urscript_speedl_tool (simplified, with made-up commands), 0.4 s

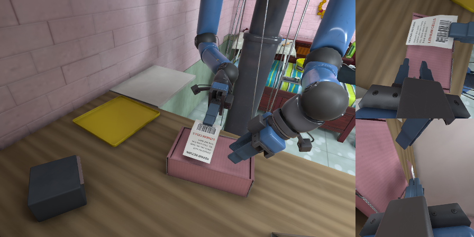R 105 345 466, -36 31 -88, -12 -95 -29, 0. L 167 369 373, -55 82 17, 30 0 95, 28. Base. Camera 1300, 3 58 81, 100 -5 0

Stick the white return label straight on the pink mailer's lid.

right: speedl(in_tool([0.056, -0.016, -0.047, 0.00, 0.16, -0.06]), a=5)
right: rq_move(255)
left: speedl(in_tool([0.000, 0.001, 0.002, 0.00, 0.00, 0.00]), a=5)
left: rq_move(178)
set_base([0.000, 0.000, 0.000])
